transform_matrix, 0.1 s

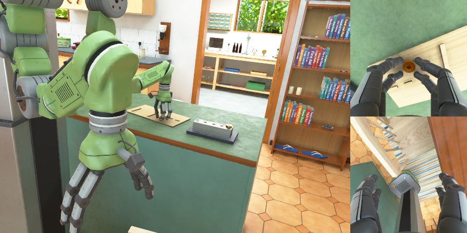R 328 -372 166, 2 0 -100, -62 -79 -1, 126, tips 18 -74 147, 18 74 147, -18 74 147, -18 -74 147. L 258 512 28, 0 0 -100, -64 77 0, 23, tips 19 20 146, 18 -19 147, -18 -20 147, -18 20 147. Base. Camera 472 -724 474, -11 94 -33, 99 14 8
right matrix: 0.786 -0.618 0.022 0.328 -0.618 -0.786 -0.004 -0.372 0.020 -0.010 -1.000 0.166; gripper: 0.126; thumb: 0.018 -0.074 0.147; index: 0.018 0.074 0.147; middle: -0.018 0.074 0.147; ring: -0.018 -0.074 0.147
left matrix: -0.770 -0.637 0.001 0.258 -0.638 0.770 -0.002 0.512 0.000 -0.002 -1.000 0.028; gripper: 0.023; thumb: 0.019 0.020 0.146; index: 0.018 -0.019 0.147; middle: -0.018 -0.020 0.147; ring: -0.018 0.020 0.147
base: 0.000 0.000 0.000

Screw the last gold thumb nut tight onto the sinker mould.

right matrix: 0.786 -0.618 0.022 0.328 -0.618 -0.786 -0.004 -0.372 0.020 -0.011 -1.000 0.166
left matrix: -0.770 -0.638 0.003 0.258 -0.638 0.770 0.000 0.511 -0.002 -0.002 -1.000 0.027; gripper: 0.024; thumb: 0.019 0.020 0.147
